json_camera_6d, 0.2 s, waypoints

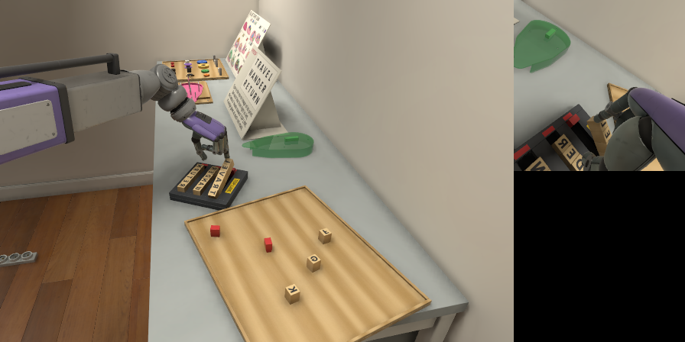R -115 -40 948, -2 83 56, 100 4 -2, 20, tips 15 25 122, 23 83 124, 6 37 87, -9 31 78, -18 32 70. Base. Camera 1385, 1 -85 -53
{"arm": {"position": [-0.115, -0.040, 0.948], "rotation": [0.040, -0.558, 0.829, 0.999, 0.036, -0.024], "gripper": 0.020, "thumb": [0.015, 0.025, 0.122], "index": [0.023, 0.083, 0.124], "middle": [0.006, 0.037, 0.087], "ring": [-0.009, 0.031, 0.078], "little": [-0.018, 0.032, 0.070]}, "base": [0.000, 0.000, 0.000]}

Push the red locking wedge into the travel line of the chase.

{"arm": {"position": [-0.100, 0.040, 0.878], "rotation": [0.230, -0.515, 0.826, 0.973, 0.133, -0.188], "gripper": 0.002, "thumb": [0.015, 0.025, 0.122], "index": [0.011, 0.059, 0.121], "middle": [0.006, 0.037, 0.087], "ring": [-0.009, 0.031, 0.078], "little": [-0.018, 0.032, 0.070]}, "base": [0.000, 0.000, 0.000]}
